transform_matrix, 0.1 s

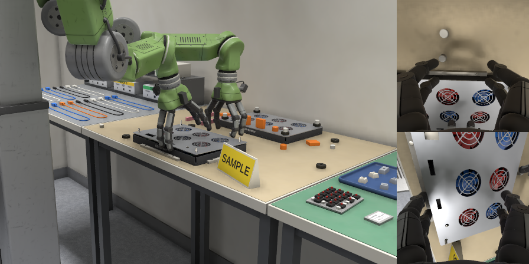R 341 -95 56, 30 0 -95, 95 -1 30, 125, tips 19 -68 149, 18 74 146, -18 74 147, -18 -67 149. L 508 -96 41, -1 0 -100, 0 -100 0, 83, tips 18 50 147, 18 -50 147, -18 -52 147, -18 51 146. Base. Camera -424 -1016 382, 64 72 -26, 75 -66 1
right matrix: 0.012 0.954 0.300 0.341 1.000 -0.011 -0.003 -0.095 0.001 0.300 -0.954 0.056; gripper: 0.125; thumb: 0.019 -0.068 0.149; index: 0.018 0.074 0.146; middle: -0.018 0.074 0.147; ring: -0.018 -0.067 0.149
left matrix: 1.000 -0.002 -0.012 0.508 -0.002 -1.000 0.003 -0.096 -0.012 -0.003 -1.000 0.041; gripper: 0.083; thumb: 0.018 0.050 0.147; index: 0.018 -0.050 0.147; middle: -0.018 -0.052 0.147; ring: -0.018 0.051 0.146
base: 0.000 0.000 0.000

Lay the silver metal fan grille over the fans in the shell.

right matrix: 0.013 0.951 0.308 0.338 1.000 -0.014 -0.001 -0.095 0.003 0.308 -0.951 0.055; gripper: 0.123; thumb: 0.019 -0.066 0.149; index: 0.018 0.074 0.147; ring: -0.018 -0.064 0.150
left matrix: 1.000 -0.003 0.001 0.512 -0.003 -1.000 0.006 -0.096 0.001 -0.006 -1.000 0.039; gripper: 0.084; middle: -0.018 -0.053 0.147; ring: -0.018 0.053 0.146
